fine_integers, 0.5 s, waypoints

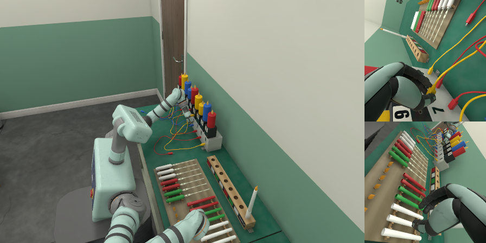R 380 -332 177, 17 -9 -98, 43 90 0, 21, tips 13 22 104, 20 56 105, 6 56 105. L 599 393 133, 37 0 -93, -1 100 0, 7, tips 13 -31 103, 20 -51 105, 5 -51 105. Base. Camera 150 -776 1076, 25 76 -60, 95 -32 0
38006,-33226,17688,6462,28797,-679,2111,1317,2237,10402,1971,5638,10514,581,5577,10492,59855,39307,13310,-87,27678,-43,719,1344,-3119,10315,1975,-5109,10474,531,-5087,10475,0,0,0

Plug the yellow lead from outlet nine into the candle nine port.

37981,-33233,17692,6462,28794,-670,2112,1337,2197,10403,1988,5690,10534,583,5571,10495,61768,39265,13182,372,27059,-62,0,1442,-4333,9877,1874,-4437,10257,494,-4431,10214,1,8,-2
